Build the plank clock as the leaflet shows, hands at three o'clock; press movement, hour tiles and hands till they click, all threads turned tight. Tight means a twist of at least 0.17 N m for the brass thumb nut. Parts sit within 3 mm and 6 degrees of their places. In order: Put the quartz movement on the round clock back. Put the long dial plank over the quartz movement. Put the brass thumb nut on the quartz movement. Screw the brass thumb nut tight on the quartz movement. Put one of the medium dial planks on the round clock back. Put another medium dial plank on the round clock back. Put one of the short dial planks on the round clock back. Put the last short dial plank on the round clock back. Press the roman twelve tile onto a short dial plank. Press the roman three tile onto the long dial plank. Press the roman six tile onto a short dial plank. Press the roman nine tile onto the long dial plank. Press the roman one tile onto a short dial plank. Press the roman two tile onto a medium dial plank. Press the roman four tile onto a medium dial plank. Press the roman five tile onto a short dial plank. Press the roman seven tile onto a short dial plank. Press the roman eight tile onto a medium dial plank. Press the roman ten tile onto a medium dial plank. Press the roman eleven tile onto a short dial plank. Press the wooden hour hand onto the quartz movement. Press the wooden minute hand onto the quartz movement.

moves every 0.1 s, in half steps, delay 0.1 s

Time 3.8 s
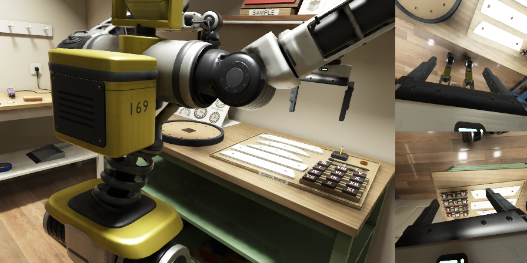C518 R582543425500600500415500553110e582476354 L512542482500600500585500448110e442493499

hold
R500504500 L500506500
R500518500e500518500 L500518500e500518500
R500534500e500536500 L500534500e500534500
R500548500e500544500 L500546500e500546500
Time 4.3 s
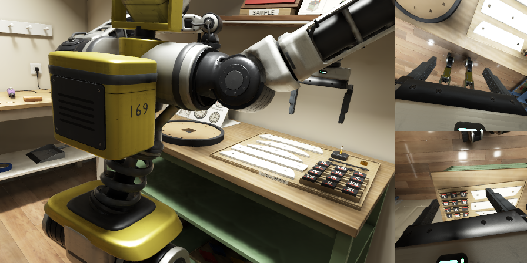C518 R582547424500600500415500553110e582479354 L512546482500600500585500448110e442497499

R500554500e502546502 L500552500e500548502
R500550500e502546500 L500550500e500546502
R500542500e500544500 L500544500e500542500
R500540500e500542500 L500542500e500542500
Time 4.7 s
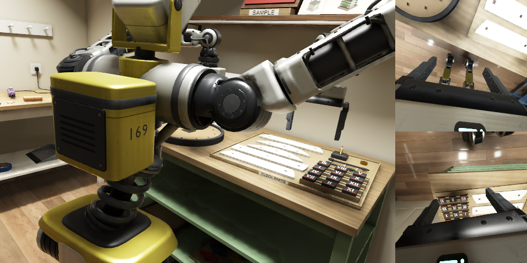C518 R582558425500600500415500553110e582489354 L512557482500600500585500448110e442507499

R500540500e500540500 L500540500e500542500
R500532500e498538500 L500532500e500536498
R500516500e496526497 L500516500e500524498
hold
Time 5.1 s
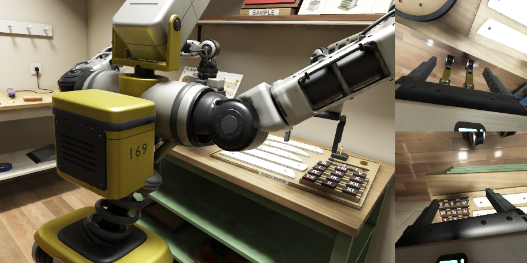C518 R582564425500600500415500553110e582497354 L512564482500600500585500448110e442515499

hold
hold
hold
hold
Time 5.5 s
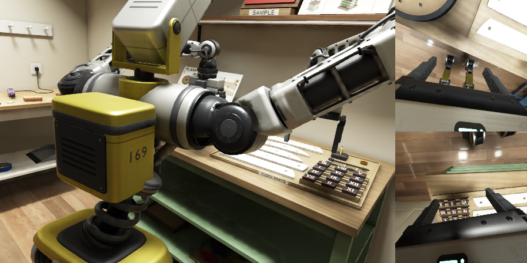C518 R582564425500600500415500553110e582497353 L512563482500600500585500448110e442515499

B500500504
B500500512
B500500523
R500500502 B500500533
L498500502 B500500542
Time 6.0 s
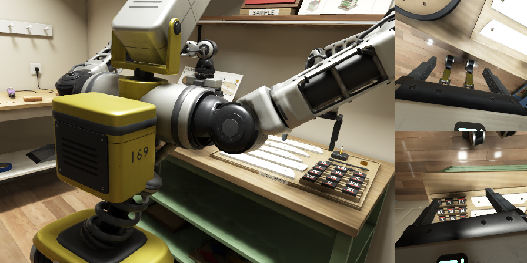C518 R580564430500600500413500548110e584497361 L508563484500600500588500452110e436515497

R500500502 B500500551
B500500559
B500500566
B500500571
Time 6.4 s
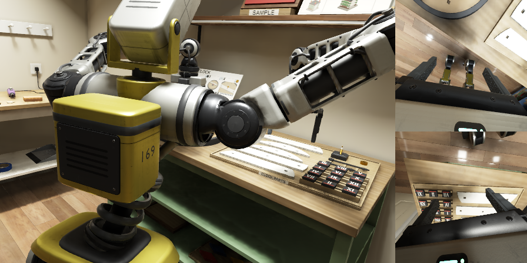C518 R572564447500600500406500534110e587497381 L492563489500600500594500466110e418515489

B500500575
B500500579
R498500502 B500500581
L498500500 B500500581
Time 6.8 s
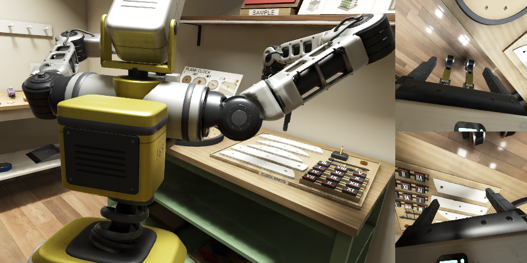C518 R554564471500600500400500508110e586496408 L466563491500600500600500492110e396515474

R500500500 B500500579
B500500577
B500500574
B500500569
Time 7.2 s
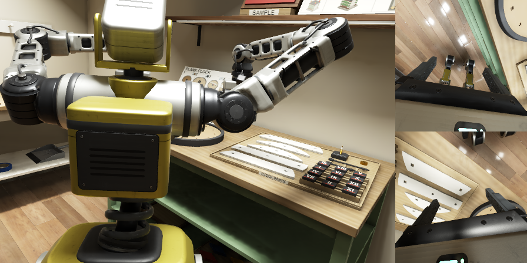C518 R536564487500600500401500488110e579496434 L445563488500600500599500512110e378515454

B500500562
L502500500 B500500555
B500500547
B500500538
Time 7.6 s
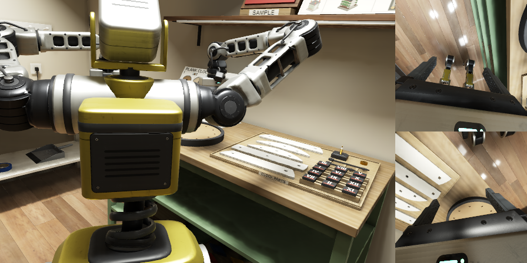C518 R517564497500600500405500470110e570496452 L428563482500600500595500530110e369515438

R502500498 B500500528
L502500500 B500500518
B501500508
R502500500 B507500502
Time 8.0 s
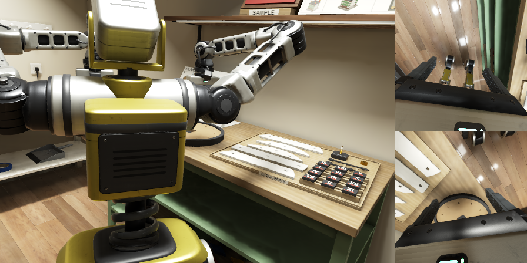C518 R509564500500600500407500463110e566497458 L421563478500600500593500537110e366515432

B519500500
B534500500
B547500500
L499502504 B555500501
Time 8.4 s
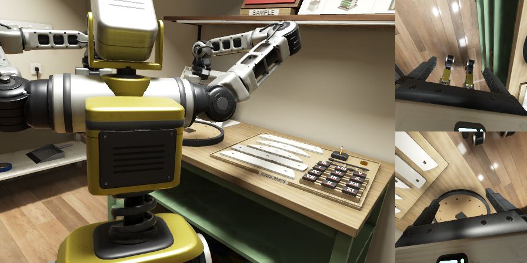C518 R506564509500600500407500463110e562497470 L418563487500600500593500537110e362515444

B559500501
B559500501
B555500501
B546500501
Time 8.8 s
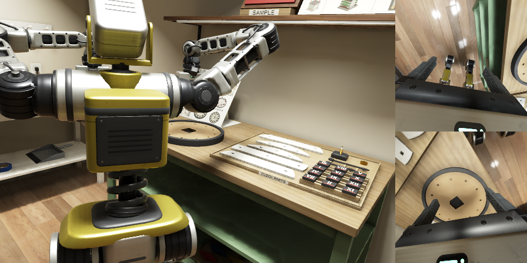C518 R495564536500600500407500463110e552497493 L407564514500600500593500538110e352515467

B534500500
B520500500
B507500498
B500500487
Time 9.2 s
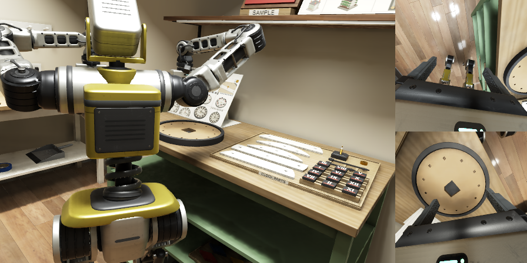C518 R491564545500600500407500463110e548497503 L403564523500600500593500538110e349515477

B498500471
B499500455
R502502500 L502500502 B500500443
R502500498 L502500500 B501500434
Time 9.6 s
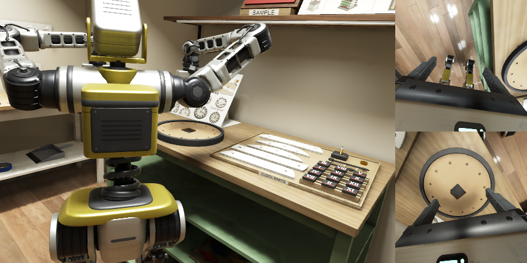C518 R504564539500600500403500474110e556497490 L415563528500600500597500526110e355515488

R502500498 L502500500 B501500431
B501500433
B500500440
B500500450
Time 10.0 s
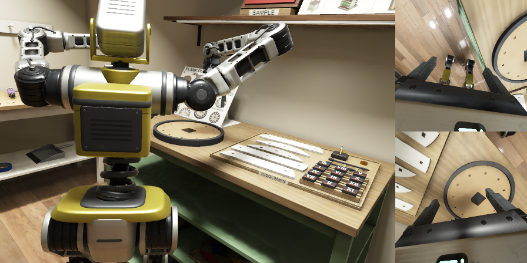C518 R522564528500600500400500492110e565497468 L432563533500600500600500508110e368515507

B500500465
R498500502 B500500482
hold
R498500502 L496500499
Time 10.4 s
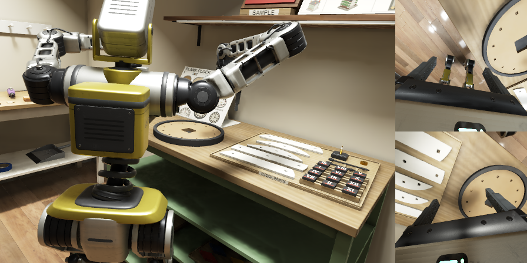C518 R530564521500600500400500501110e567497461 L441563535500600500600500499110e373515513

hold
hold
hold
hold
R502500500500502500500
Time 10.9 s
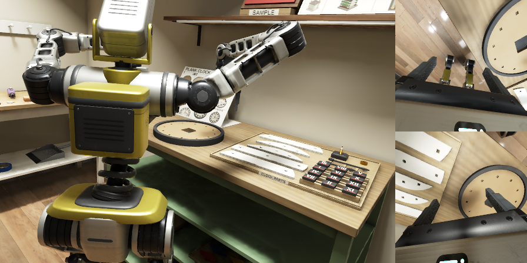C518 R530564522500600500400500501110e567497461 L440563535500600500600500500110e372515512

R509498498500504500500
R517496497502510498500
R525496495503516496500
R534496492503520496500
